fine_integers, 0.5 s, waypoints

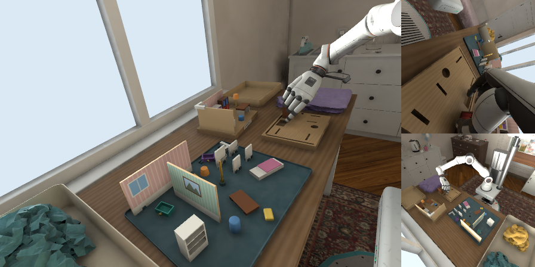R 530 -388 49, 47 0 -88, 0 100 0, 43, tips 21 22 177, 22 110 178, 9 62 105, -14 57 94, -30 55 84. Base. Camera 267 529 486, 60 -65 -47, -78 -61 -14
53047,-38812,4888,-3,26547,65,4260,2144,2217,17656,2155,11025,17807,902,6189,10492,-1404,5728,9379,-2995,5529,8439,0,0,0

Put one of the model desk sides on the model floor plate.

51545,-38747,5743,-6,26531,57,4278,2111,2194,17655,2158,10980,17810,904,6190,10505,-1460,5736,9364,-2960,5517,8442,0,-5,0
